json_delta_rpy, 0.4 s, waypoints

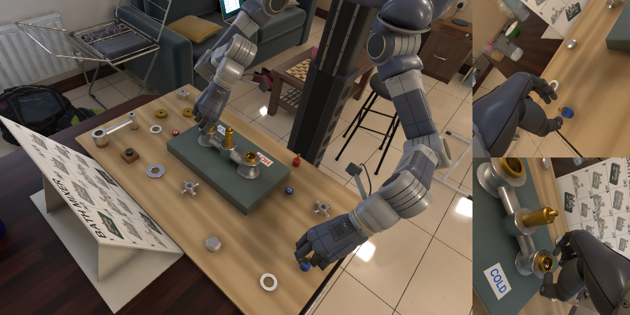R 471 -91 117, 5 -40 -92, 89 43 -14, 20, tips 16 23 107, 17 72 108, 6 44 72, -10 39 63, -21 38 57. L 567 366 90, 2 -1 -100, -87 50 -2, 32, tips 15 -23 125, 24 -70 125, 6 -70 125, -10 -40 66, -22 -39 60. Base. Camera 938 414 713, -53 -43 -73, -68 72 7

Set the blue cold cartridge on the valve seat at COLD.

{"right": {"position": {"x": -0.3, "y": 0.2, "z": 14.7}, "rotation": {"roll": 0.0, "pitch": -0.1, "yaw": 0.0}, "grip": 0.21, "thumb": {"thumb_x": -0.1, "thumb_y": 0.0, "thumb_z": 0.0}, "index": {"index_x": -0.1, "index_y": -2.0, "index_z": 0.1}, "middle": {"middle_x": 0.0, "middle_y": 0.0, "middle_z": 2.2}, "ring": {"ring_x": 0.0, "ring_y": 1.0, "ring_z": 3.0}, "little": {"little_x": 0.6, "little_y": 1.0, "little_z": 2.4}}, "left": {"position": {"x": 0.6, "y": -1.0, "z": -48.5}, "thumb": {"thumb_x": -0.1, "thumb_y": 0.5, "thumb_z": 0.0}, "index": {"index_x": 0.0, "index_y": 0.1, "index_z": 0.5}, "middle": {"middle_x": 0.0, "middle_y": -0.1, "middle_z": 0.0}, "ring": {"ring_x": -0.1, "ring_y": -0.1, "ring_z": -0.8}, "little": {"little_x": 0.2, "little_y": 0.1, "little_z": 0.0}}, "base": {"forward": 0.1, "left": 0.0, "turn_left": 0.0}}
